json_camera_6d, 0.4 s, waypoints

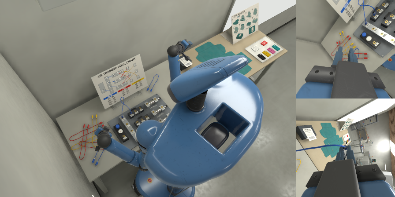R 300 -395 1553, 62 -38 69, 44 -56 -70, 12. L -294 198 1382, -23 -16 96, 79 54 28, 22. Base. Camera 1586, 4 -53 -85
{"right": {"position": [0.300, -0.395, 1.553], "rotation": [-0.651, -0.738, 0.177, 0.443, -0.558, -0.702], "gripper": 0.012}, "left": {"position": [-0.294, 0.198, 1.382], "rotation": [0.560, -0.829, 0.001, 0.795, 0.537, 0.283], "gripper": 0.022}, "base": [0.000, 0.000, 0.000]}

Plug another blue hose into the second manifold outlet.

{"right": {"position": [0.298, -0.394, 1.550], "rotation": [-0.649, -0.740, 0.177, 0.444, -0.557, -0.702], "gripper": 0.000}, "left": {"position": [-0.293, 0.198, 1.383], "rotation": [0.559, -0.829, 0.002, 0.795, 0.537, 0.282], "gripper": 0.022}, "base": [0.000, 0.000, 0.000]}
